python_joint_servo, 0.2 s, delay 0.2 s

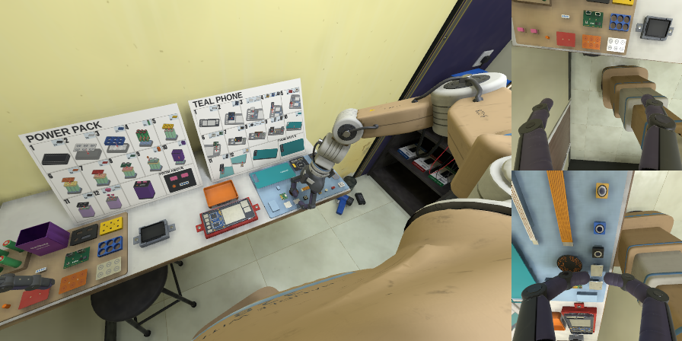R joints 75 64 -109 100 -47 2 -50, 329 -350 19, 4 31 -95, -99 14 0, 18, tips 0 -17 130, 0 17 131. L joints 132 43 -129 124 -67 19 -105, 329 307 236, 0 0 -100, 0 -100 0, 126, tips 0 75 146, 0 -74 147. Torso joints 554. Base. Head -30 50. Camera 84 -40 619, 55 -33 -77, -51 -86 0
right.servo_j([1.314, 1.113, -1.897, 1.738, -0.820, 0.032, -0.866])
right.gripper.move(0.018)
right.move_thumb(0.000, -0.017, 0.130)
right.move_index(0.000, 0.017, 0.131)
left.servo_j([2.295, 0.759, -2.243, 2.169, -1.173, 0.331, -1.836])
left.gripper.move(0.126)
left.move_thumb(0.000, 0.075, 0.146)
left.move_index(0.000, -0.074, 0.147)
torso.move(0.554)
base.move(0.000, 0.000, 0.000)
head.move(-0.531, 0.868)

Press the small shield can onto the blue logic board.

right.servo_j([1.298, 1.105, -1.900, 1.724, -0.803, 0.028, -0.873])
right.gripper.move(0.017)
